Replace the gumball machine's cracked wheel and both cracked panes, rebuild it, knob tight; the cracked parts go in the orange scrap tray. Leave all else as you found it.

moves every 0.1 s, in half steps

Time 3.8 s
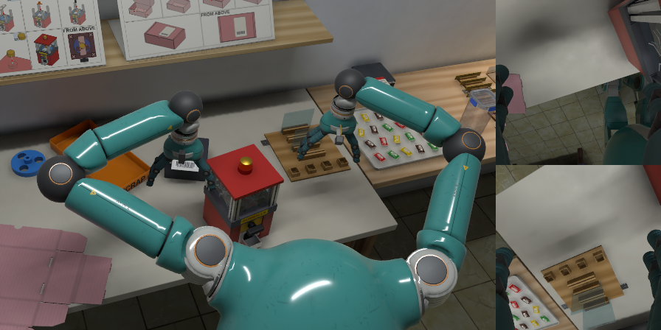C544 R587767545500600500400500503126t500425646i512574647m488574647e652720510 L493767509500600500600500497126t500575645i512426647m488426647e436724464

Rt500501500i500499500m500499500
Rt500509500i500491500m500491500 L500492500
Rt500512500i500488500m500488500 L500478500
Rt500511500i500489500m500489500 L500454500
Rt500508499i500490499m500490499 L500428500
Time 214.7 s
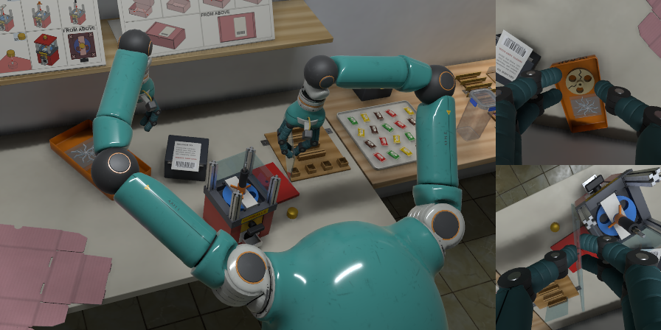C544 R556742518492600501401492494000t500493645i512507646m488508646e631698538 L463750536500600500416500445031t500525645i512476647m488476646e462717466

R436482421497464499500e422484475
R425490432498464501500e415490472
R415500446498464501500e408500471
R409508464500466500500e406512470
R407516481500466500500e411522472
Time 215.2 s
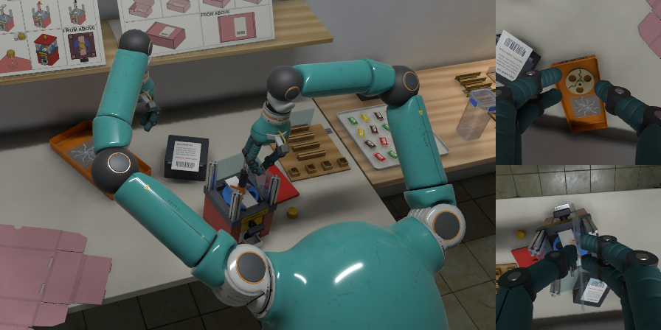C544 R535740501493600497408492461000t500493645i512507646m488508646e606696530 L463750536500600500416500445031t500525645i512476647m488476646e462717466

R416518494498470501500e424526474
R440514504500478500500
R463508504501486502500
R483504503
R496502500
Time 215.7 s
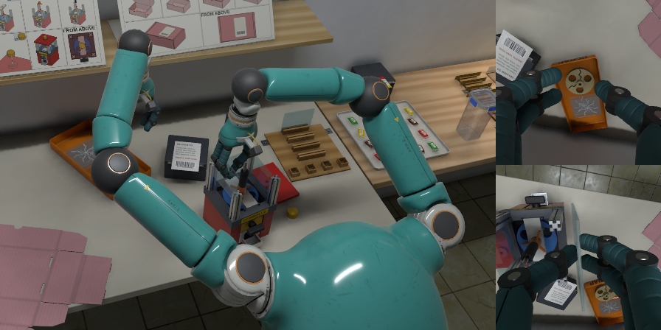C544 R520743501494600496417492445000t500493645i512507646m488508646e593701525 L463750536500600500416500445031t500525645i512476647m488476646e462717466

hold
hold
R502500512501500502500
R505502525505502504500
R509504541508502507500
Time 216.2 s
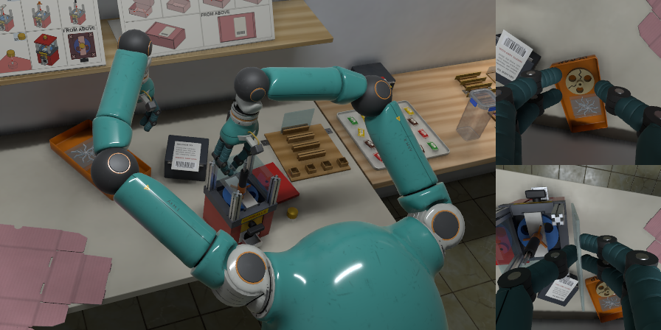C544 R521743504491600498417491445000t500493645i512507646m488508646e595701526 L463750536500600500416500445031t500525645i512476647m488476646e462717466

R509506550509502509500
R507510542507502505500
R505510525504502503500
R501506511503500501500
hold
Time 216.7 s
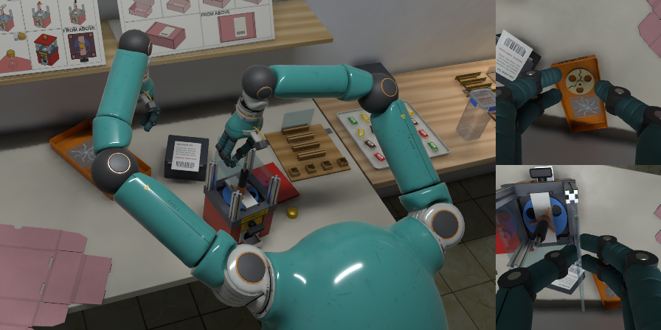C544 R522745512487599503417491445000t500493645i512507646m488508646e599703531 L463750536500600500416500445031t500525645i512476647m488476646e462717466

hold
hold
R499502498
R499506498
R500508500
R500508500e504496500
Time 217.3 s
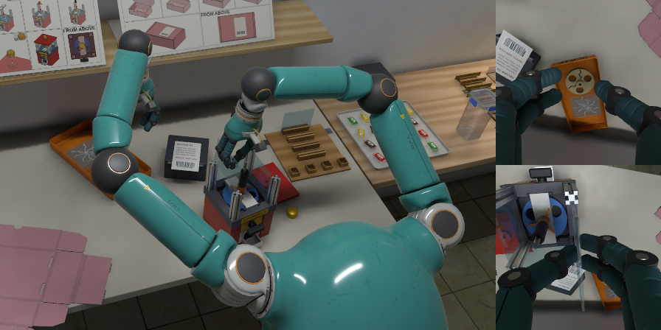C544 R522747512488599503417491445000t500493645i512507646m488508646e599703531 L463750536500600500416500445031t500525645i512476647m488476646e462717466

R502508499
R504508495
R503510496
R500510500
R497508504496500497500
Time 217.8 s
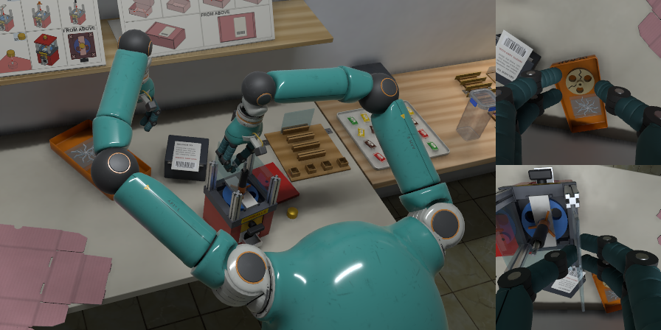C544 R523749512488599503417491445000t500493645i512507646m488508646e600703531 L463750536500600500416500445031t500525645i512476647m488476646e462717466

R495504507491500496500
R493504508490500494500
R495504507492500493500
R497502504
hold
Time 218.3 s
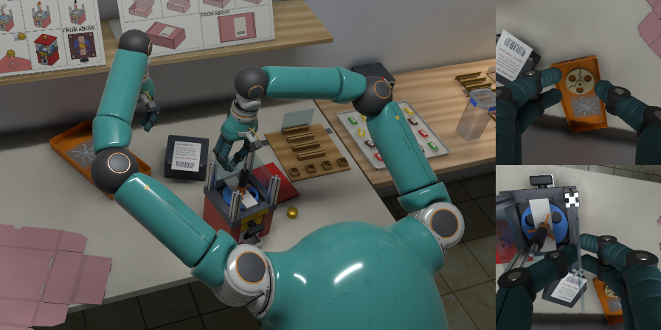C544 R522750513492600496416491446000t500493645i512507646m488508646e597706532 L463750536500600500416500445031t500525645i512476647m488476646e462717466

R500500500
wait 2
R500508500
R500516500
R499526503
R499532503
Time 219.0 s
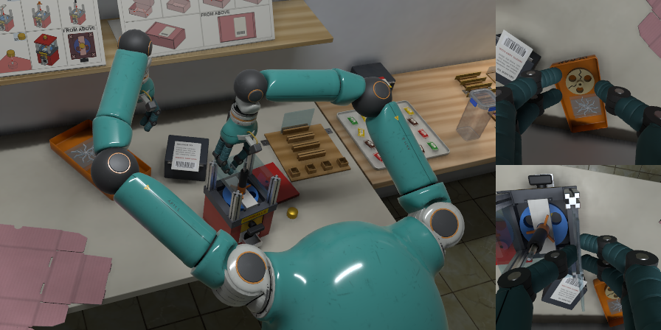C544 R522753513492600496416491446000t500493645i512507646m488508646e597707533 L463750536500600500416500445031t500525645i512476647m488476646e462717466

R499530503
R498520501
R500510500
hold
R500500500
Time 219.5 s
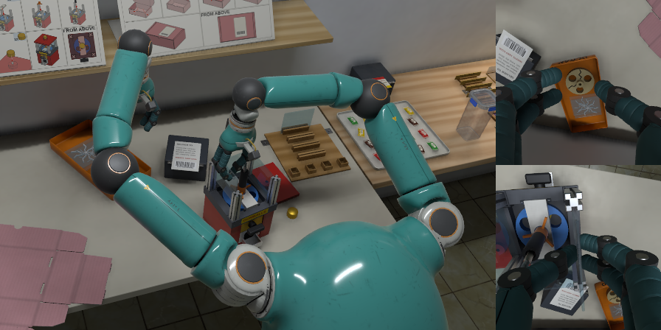C544 R521758514492600496416491446000t500493645i512507646m488508646e597710534 L463750536500600500416500445031t500525645i512476647m488476646e462717466

hold
R500502500
R500510500
R500520500e502504503
R500532500e501508506
R500538500e500514509
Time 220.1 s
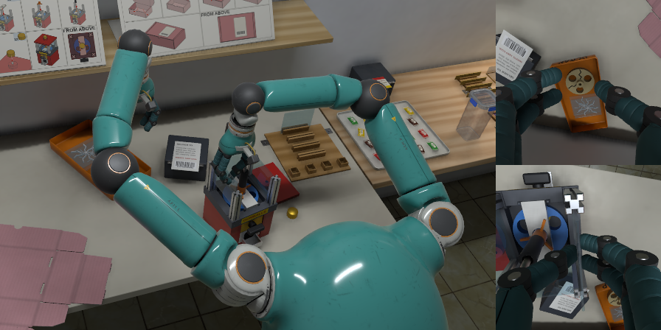C544 R521762514492600496416491446000t500493645i512507646m488508646e597711535 L463750536500600500416500445031t500525645i512476647m488476646e462717466

R500534500e500516509
R500524500498500501500e501510506
R500518500m500488494
R500514500
R500508500
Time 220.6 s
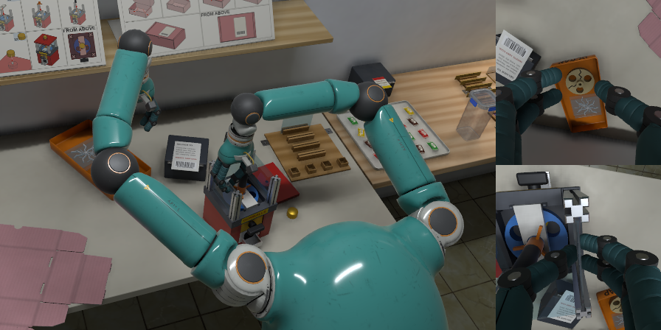C544 R521769514492600496416491446000t500493645i512507646m488507646e597714537 L463750536500600500416500445031t500525645i512476647m488476646e462717466

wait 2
R500502500t500507497i500494498m500494498
R500504500t500499500i500499500m500499500
Rt500498500i500502500m500502500
Rt500497500i500503500m500503500
Rt500497500i500504500m500504500
Rt500496500i500504500m500504500
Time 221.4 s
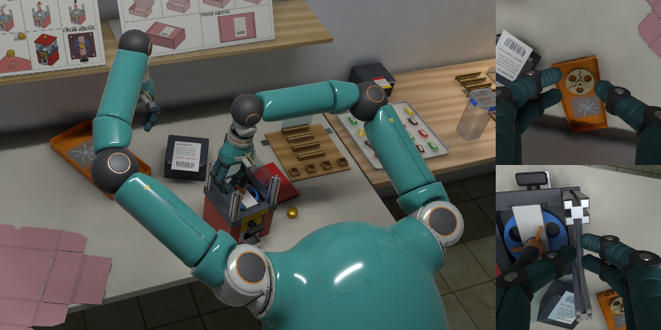C544 R521770514492600496416491446004t500489645i512510646m488510646e597714537 L463750536500600500416500445031t500525645i512476647m488476646e462717466

R500500500
Rt500497500i500503500m500502500
R500494500t500497500i500503500m500502500
R500482500
R497468499m500502500
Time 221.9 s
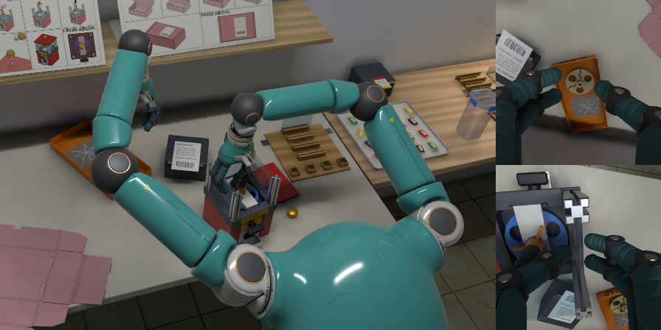C544 R522769514492600496416491446011t500485645i512514646m488513646e597714537 L463750536500600500416500445031t500525645i512476647m488476646e462717466

R495454498
R496448509500506500500m500501501
R497448531500516500500
R503460558501524502500e515482498
R509478578502530503500e525488509
